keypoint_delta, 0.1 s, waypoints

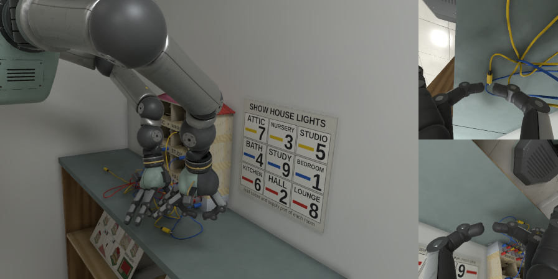R -7 411 836, 4 97 26, -99 0 17, 12, tips 0 -16 129, 23 103 129, 0 14 131, -23 103 129. L -121 496 1012, 17 96 -21, 66 5 75, 12, tips 0 16 129, 23 -102 129, 0 -14 131, -23 -103 129. Base. Camera 542, 1 25 97, 100 -4 0

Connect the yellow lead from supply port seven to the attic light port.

R500500500496500501504500499t500500500i500500500m500500500r500500500 L501516500503501503499500495t500500500i500500500m500500500r500502501 B500500500
